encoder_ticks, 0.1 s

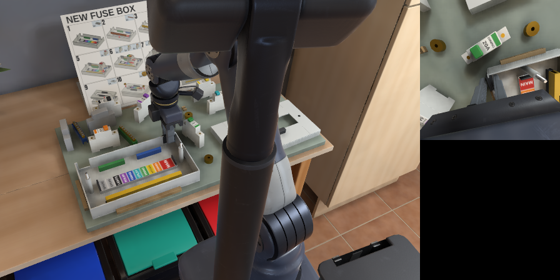R joints -13 33 92 -1 56 97, 482 94 52, 0 -1 -100, -100 -10 0, 18. Torso joints 523. Camera -290 292 806, 66 -28 -70, -36 -93 3
1903,2421,3091,2041,2683,3156,18,523

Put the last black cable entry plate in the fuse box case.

1903,2411,3087,2041,2697,3156,24,523
